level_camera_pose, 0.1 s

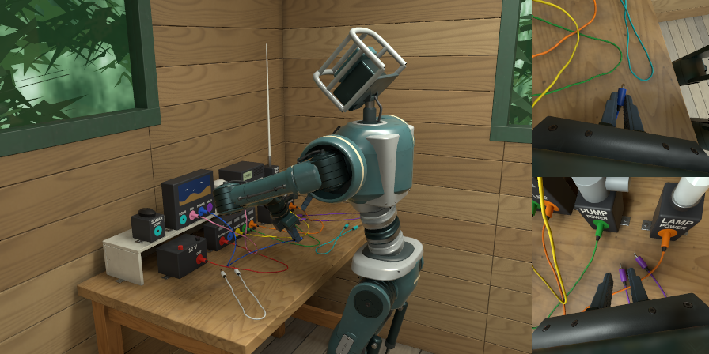R 147 669 1984, -50 86 7, 15 1 99, 27. L 92 678 1651, 43 86 26, 52 0 -86, 12. Base. Camera 1559, -1 26 97, 100 3 0
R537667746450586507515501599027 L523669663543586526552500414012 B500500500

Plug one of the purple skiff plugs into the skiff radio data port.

R537668746450586507514501599027 L519669664534586537574500433000
